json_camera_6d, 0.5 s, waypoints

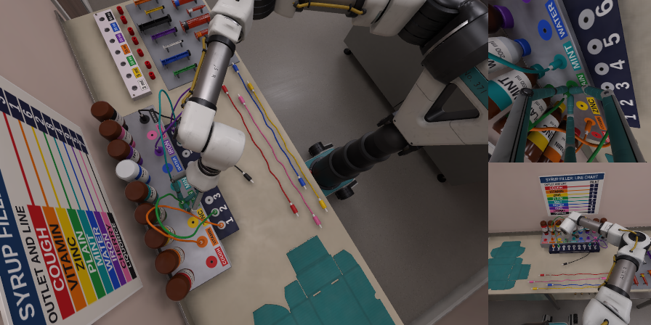R -178 115 683, -47 52 71, 83 53 16, 7, tips 0 -11 199, 4 2 197, -10 8 199. Base. Camera 784, 7 -26 -96
{"arm": {"position": [-0.178, 0.115, 0.683], "rotation": [0.289, -0.671, 0.682, 0.835, 0.526, 0.163], "gripper": 0.007, "thumb": [0.000, -0.011, 0.199], "index": [0.004, 0.002, 0.197], "middle": [-0.010, 0.008, 0.199]}, "base": [0.000, 0.000, 0.000]}

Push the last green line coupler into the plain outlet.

{"arm": {"position": [-0.185, 0.119, 0.669], "rotation": [0.263, -0.691, 0.674, 0.843, 0.503, 0.187], "gripper": 0.024, "thumb": [0.000, -0.019, 0.200], "index": [0.016, 0.009, 0.200], "middle": [-0.016, 0.008, 0.199]}, "base": [0.000, 0.000, 0.000]}
